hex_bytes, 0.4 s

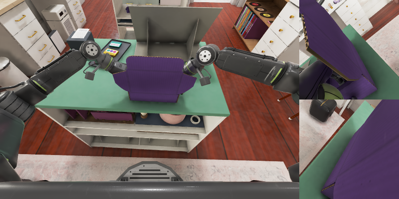R 109 477 376, 6 100 0, -100 6 7, 66, tips 15 6 124, 24 87 125, 7 88 126, -10 40 66, -22 39 60. L -86 461 389, 14 99 -1, -99 14 6, 11, tips 15 -35 123, 24 -61 126, 6 -62 125, -10 -43 56, -22 -42 51. Base. Head 0 55. Camera 1228, 0 82 57, 100 0 0

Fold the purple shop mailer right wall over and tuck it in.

7DB7E75BB77F80A7ED5098008008008008008007F18167F18008008008008008007F97DF71D71E80C7FD3018009518078016E77F98016F18068028028787FD80B82F800800800800800
